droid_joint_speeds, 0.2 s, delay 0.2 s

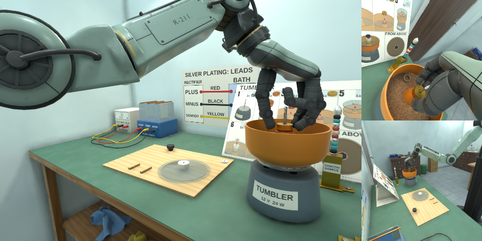R joints 7 33 83 -23 -87 35, 751 -146 189, -1 0 -100, 68 -73 0, 34, tips 19 30 149, 31 83 150, 8 82 150, -14 49 78. Torso joints 756. Camera 334 -336 272, 59 79 -18, 79 -61 -4

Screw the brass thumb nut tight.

[0.27, -0.01, 0.01, 0.90, 0.16, -1.36, 0.71, 0.000, 0.000, 0.000, 0.000, 0.000, 0.000, 0.000, 0.000, 0.000, 0.000, 0.000, 0.000, 0.000]
